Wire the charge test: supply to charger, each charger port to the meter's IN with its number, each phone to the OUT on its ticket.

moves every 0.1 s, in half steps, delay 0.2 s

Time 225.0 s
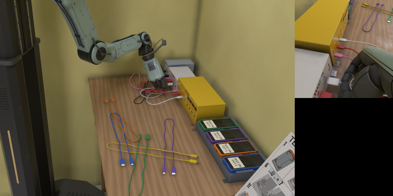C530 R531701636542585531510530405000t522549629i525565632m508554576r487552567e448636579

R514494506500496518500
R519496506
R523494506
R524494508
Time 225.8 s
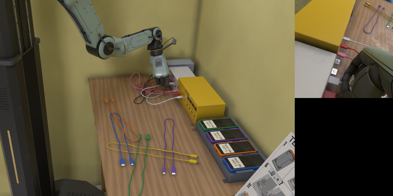C530 R533700636524592532507531405000t521550629i524566632m508554576r487552567e456632584

R501500502
hold
hold
Rt503517489i504481487m500500501r500500501
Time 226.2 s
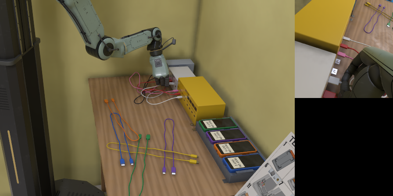C530 R533700636525591532507531405000t522550629i525565632m508554576r487552567e455632583

Rt502507494i502491492m500499506r500498505
Rt501495499i500503497m500501509r500497508
Rt501490500i500507498m500499511r500499507
Rt501490501i499508499r500499507
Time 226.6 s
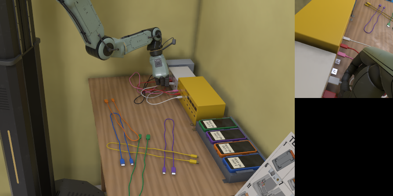C530 R533700636524591532507531405000t522549628i525565632m508553580r487550571e455632583

Rt500494501i499506501r500499505
Ri500502501m499500502
hold
Ri500499500
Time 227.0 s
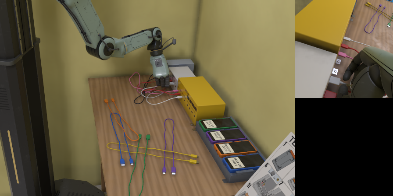C530 R533700637525591532507531405004t522540629i524574631m508552589r487548580e455632583

hold
R495490496499500498500
R492474489500502496500
R480464479500498491500
R461462469499488489500
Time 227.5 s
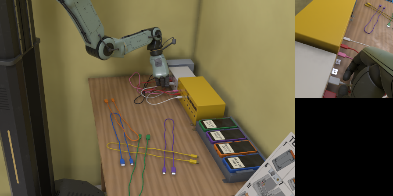C530 R533699636525591532508531405004t522539629i524573631m507552590r487548580e455633583

R443472460496474493500
R433488458492458497500
R430500458489448501500
R431504459488444502500
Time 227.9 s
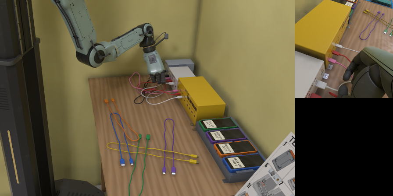C530 R525692630527590534519529406004t522539629i524573631m507552590r487548580e445638573

R432504461488442502500
R431504459488442502500t500504498i500496498m500500499r500500499
R431504459488444499500t500501500i500499500m501500500r500501500
R432502461487444498500t500502499i500498499
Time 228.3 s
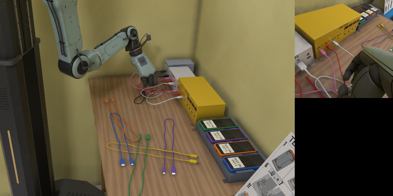C530 R509692621512593534555522420004t522539629i524573631m507552590r487548580e430643556

R432502461489444497500t501506498i501494498m500500497r500500497
R432504461489444497500t500499500i500500501m499500500r500499500
R431504459488444495500t500503499i500497499m500500499r500500499
R431504459490444494500t499497502i499503502m500500502r500500502
